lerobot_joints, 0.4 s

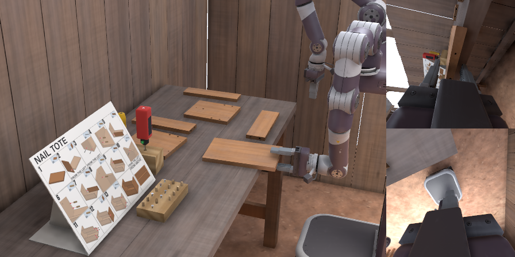R joints 1 44 34 126 0 -24 11, 259 -193 823, 1 0 -100, -21 -98 0, 0. L joints 81 88 74 35 -77 -94 -107, 303 332 769, 100 8 0, 0 0 -100, 51. Torso joints 773. Base. Camera -40 1997 1663, 33 -84 -42, -93 -36 0
{"right_j1.pos": 1.3, "right_j2.pos": 43.9, "right_j3.pos": 34.2, "right_j4.pos": 125.5, "right_j5.pos": 0.1, "right_j6.pos": -24.1, "right_j7.pos": 10.6, "right_grip.pos": 0, "left_j1.pos": 81.2, "left_j2.pos": 88.1, "left_j3.pos": 74.3, "left_j4.pos": 34.7, "left_j5.pos": -77.4, "left_j6.pos": -93.7, "left_j7.pos": -106.9, "left_grip.pos": 54, "t1.pos": 772.5, "forward.pos": 0.0, "left.pos": 0.0, "turn_left.pos": 0.0}

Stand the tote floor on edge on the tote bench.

{"right_j1.pos": 1.3, "right_j2.pos": 43.9, "right_j3.pos": 34.2, "right_j4.pos": 125.5, "right_j5.pos": 0.0, "right_j6.pos": -24.1, "right_j7.pos": 10.6, "right_grip.pos": 0, "left_j1.pos": 75.4, "left_j2.pos": 88.4, "left_j3.pos": 73.8, "left_j4.pos": 34.6, "left_j5.pos": -71.7, "left_j6.pos": -95.6, "left_j7.pos": -106.0, "left_grip.pos": 54, "t1.pos": 772.5, "forward.pos": 0.0, "left.pos": -0.1, "turn_left.pos": 0.0}
